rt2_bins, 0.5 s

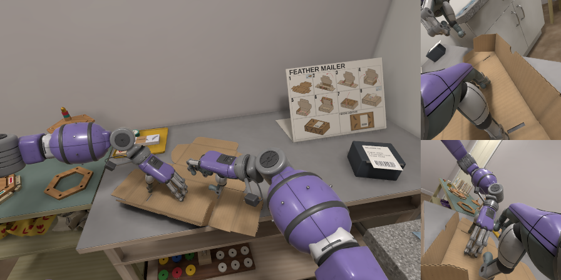R 526 -84 117, 6 52 -85, 12 84 52, 30, tips 16 16 107, 16 78 108, 6 43 74, -10 40 66. L 528 56 17, 2 -1 -100, -5 100 -1, 96, tips 15 12 123, 21 -106 124, 6 -104 125, -13 -107 122. Base. Camera 146 -297 558, 75 34 -57, 37 -93 -7

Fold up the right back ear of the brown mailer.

0 207 102 118 83 133 104 177 128 128 128 128 128 128 128 128 128 128 128 128 128 128 128 128 128 128 0 128 128 128 128 128 128 127 126 128 128 128 128 128 128 128
